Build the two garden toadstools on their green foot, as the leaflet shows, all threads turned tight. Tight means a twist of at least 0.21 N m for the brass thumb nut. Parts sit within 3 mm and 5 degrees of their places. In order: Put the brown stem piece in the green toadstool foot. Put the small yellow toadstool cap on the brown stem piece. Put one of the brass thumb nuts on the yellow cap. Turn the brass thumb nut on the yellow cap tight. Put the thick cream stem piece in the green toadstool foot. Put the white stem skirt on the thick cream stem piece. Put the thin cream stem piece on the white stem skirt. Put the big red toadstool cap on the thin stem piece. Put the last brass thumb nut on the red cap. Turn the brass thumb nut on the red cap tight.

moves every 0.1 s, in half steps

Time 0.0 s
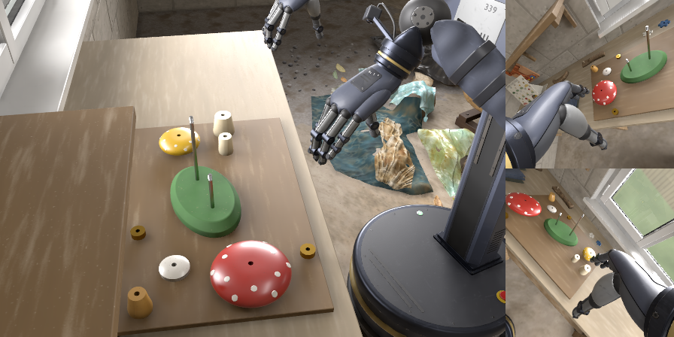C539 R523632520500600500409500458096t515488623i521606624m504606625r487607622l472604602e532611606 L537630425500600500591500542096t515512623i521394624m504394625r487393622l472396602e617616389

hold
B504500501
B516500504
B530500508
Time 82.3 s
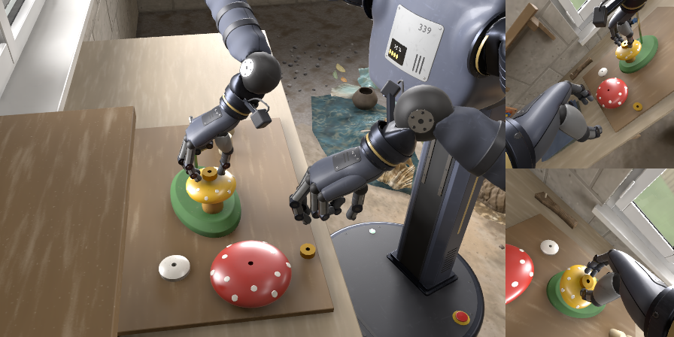C539 R477663445500600501404500473032t514523624i524570625m506570625r490543556l478542551e481590524 L528644395500600500600500499054t515488624i523419625m506419626r490460566l479461559e622619362

R501500502499400498500t500499500r500499501l500500501
R500500500499398498500t501499500i500501500r500498504l501498503e491504583
R500500500500404500500m500501500l500499503
R500500500499418498500r500499506l501498505e502488543
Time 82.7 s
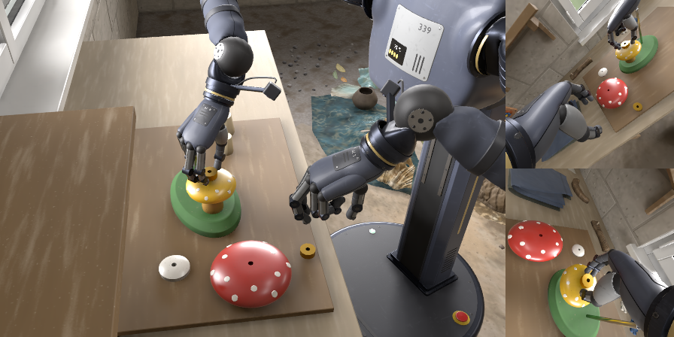C539 R477663445500600501446501416033t514523624i524570625m506571625r490541560l478540554e479590540 L527644396500600500600500499054t515488624i523419625m506419626r490460566l479461559e622619362

R500500500499430498500i500501500l500500503
R499498498497436500500r500500504l500500503
R499498498497438500500l500500502
R497500500499440498500r500500502
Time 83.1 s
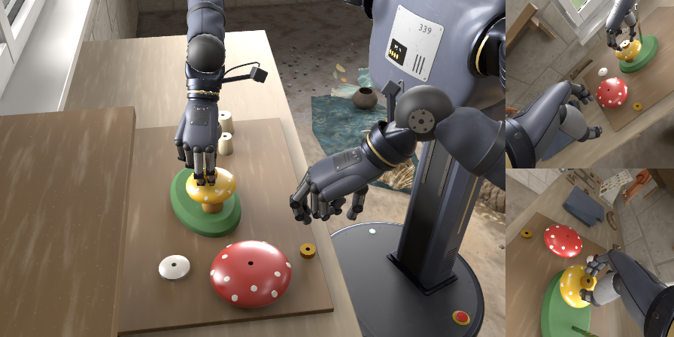C539 R477663444500600500492500400034t515523624i524571625m506571625r490541564l478540558e479591545 L528644395500600500600500499054t515488624i523419625m506419626r490460566l479461559e622619362

R500500500500438500500r500500502e491570508
R500500500500430500500l501500501e492586496
R498502501500422500500
R500500500500414500500l501499501
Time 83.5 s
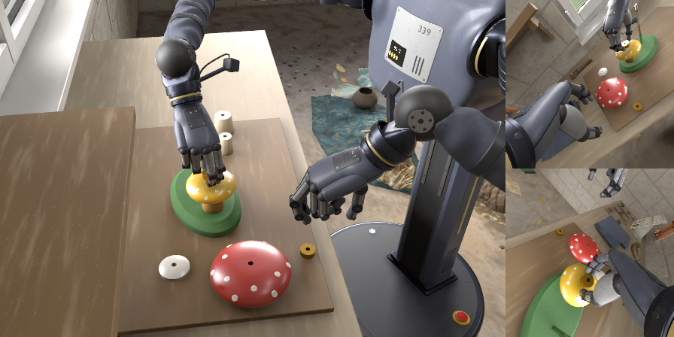C539 R477663445500600500545500410034t515523624i524571625m506571625r490541566l479540559e477606543 L527644396500600500600500499054t515488624i523419625m506419626r490460566l479461559e621620362

R502500499500406500500
R502500499498402501500e507522411
R500500500498400501500
R501500502500404500500
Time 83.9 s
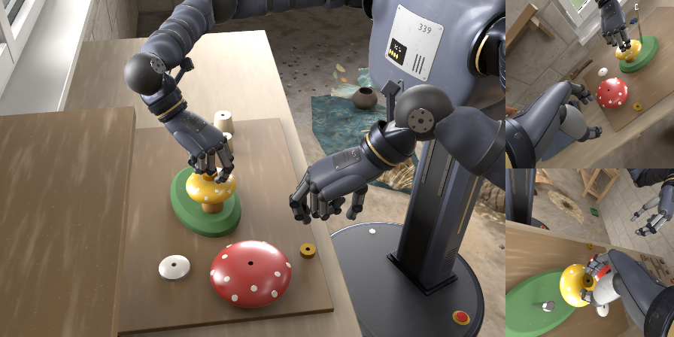C539 R477663444501600499593499463034t515523624i524571625m506571625r490541566l479539560e479612526 L528644395500600500600500499054t515488624i523419625m506419626r490460566l479461559e622619362

R501502502501416502500e524496410
R500500500501440502500t500505500i500496500m500495500
hold
R498502501501498502500t500505500m500495500
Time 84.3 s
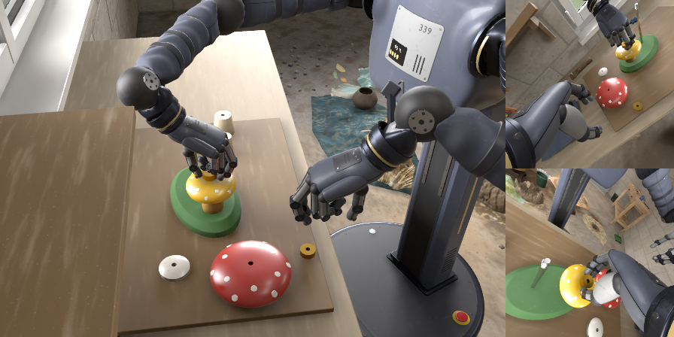C539 R477663444501600500600499497027t515525625i524568625m506567625r490541566l479539560e483611512 L528644395500600500600500499054t515488624i523419625m506419626r490460566l479461559e622619362

R498502501501510502500t500501499i500501500m501500500
R501500502501526502500t501508498i499498500m500497499r500500499l500500499
R500500500501552502500t502518495i499493499m499492497r500500497l500500497e482496557
R498500501500576500500t503528491i498488497m499488495l501500497
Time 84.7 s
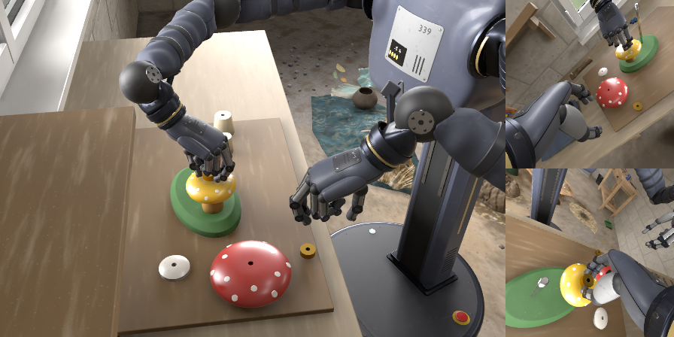C539 R477663444500600501595500469022t514528624i524566625m506565625r490540564l479539558e481611518 L528644395500600500600500499054t515488624i523419625m506419626r490460566l479461559e621619362

R500500503498596501500t504529489i498488496m499488495r500500497
R501500502498606501500t503523493i499489497m500490497r500500497l501501497e485490607
R503500500498606501500t503518494i499491497m500491497 Le498500501
R503500500497600500500r500500497l500500498e498450572 Le500506500
